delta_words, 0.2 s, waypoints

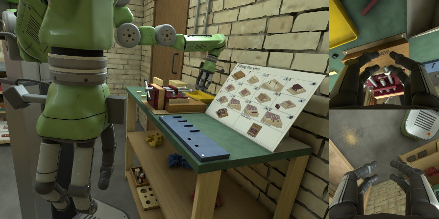R -93 191 227, 0 100 1, 7 -1 100, 27, tips 18 -22 147, 18 22 147, -18 22 147, -18 -22 147. L 216 189 1082, -24 97 -9, 7 -7 -100, 22, tips 18 19 146, 18 -19 146, -18 -19 146, -18 18 146. Base. Camera 1153, 2 29 96, 100 -8 0

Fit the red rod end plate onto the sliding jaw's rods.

R right 0 open 1i500500500m500500500r500500500 L right 38 down 11 away 7 tipnear 2 cw 16 tipright 6 close 14t500498499i500503499m500503499r500497499 B500500500
